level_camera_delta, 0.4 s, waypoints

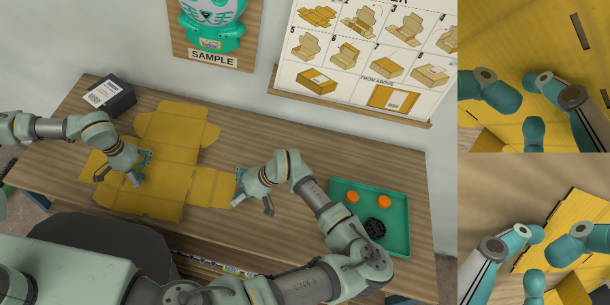R 66 874 414, -45 89 8, -88 -45 16, 11, tips 0 3 145, 16 10 108, -16 10 108. L -237 871 470, 31 95 -5, -93 31 17, 12, tips 0 -4 145, 17 -10 108, -16 -9 109. Base. Camera 884, 3 84 54, 100 -4 0

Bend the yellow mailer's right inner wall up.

R489501502500500500499t500495503i500500501m499500501 L500511499499500501512t500525510i500500501m500500501 B500500500
